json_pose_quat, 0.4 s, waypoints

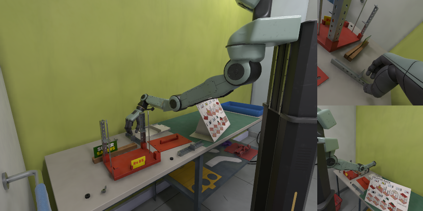R 701 -314 57, 5 7 -100, 62 78 8, 26, tips 20 33 149, 31 79 150, 8 79 150, -13 48 80. Base. Camera 287 761 528, 19 -95 -24, -98 -19 -2
{"arm": {"position": [0.701, -0.314, 0.057], "rotation": [0.012, 0.327, 0.944, 0.040], "gripper": 0.026, "thumb": [0.020, 0.033, 0.149], "index": [0.031, 0.079, 0.150], "middle": [0.008, 0.079, 0.150], "ring": [-0.013, 0.048, 0.080]}, "base": [0.000, 0.000, 0.000]}

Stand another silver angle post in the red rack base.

{"arm": {"position": [0.701, -0.314, 0.054], "rotation": [0.013, 0.328, 0.944, 0.038], "gripper": 0.027, "thumb": [0.019, 0.033, 0.149]}}
